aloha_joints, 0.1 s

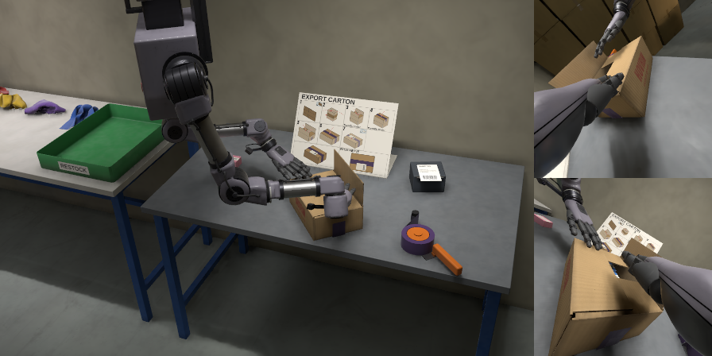R joints 11 3 76 62 -74 -75, 471 -105 877, 2 40 -92, 39 84 38, 28, tips 56 104 75, 30 141 100, 5 153 102, -20 144 97, -44 121 86. L joints -18 -3 106 35 -59 -59, 346 155 850, 10 -10 -99, -68 72 -14, 33, tips 55 -104 74, 31 -146 93, 5 -158 96, -20 -147 94, -45 -123 84. Torso joints 623. Base. Camera 96 -1680 2043, 8 84 -54, 99 -14 -7
[-0.319, -0.048, 1.848, 0.603, -1.028, -1.027, 0.34, 0.055, -0.104, 0.074, 0.031, -0.146, 0.093, 0.005, -0.158, 0.096, -0.020, -0.147, 0.094, -0.045, -0.123, 0.084, 0.196, 0.051, 1.324, 1.088, -1.299, -1.313, 0.29, 0.056, 0.104, 0.075, 0.030, 0.141, 0.100, 0.005, 0.153, 0.102, -0.020, 0.144, 0.097, -0.044, 0.121, 0.086, 0.623, 0.000, 0.000, 0.000]

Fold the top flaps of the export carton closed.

[-0.305, -0.065, 1.826, 0.555, -1.050, -1.013, 0.19, 0.054, -0.104, 0.074, 0.030, -0.144, 0.097, 0.005, -0.153, 0.102, -0.020, -0.143, 0.100, -0.044, -0.124, 0.084, 0.253, 0.035, 1.396, 1.041, -1.364, -1.192, 0.31, 0.056, 0.104, 0.075, 0.030, 0.143, 0.097, 0.005, 0.153, 0.102, -0.020, 0.144, 0.097, -0.045, 0.122, 0.086, 0.622, 0.000, 0.000, 0.000]
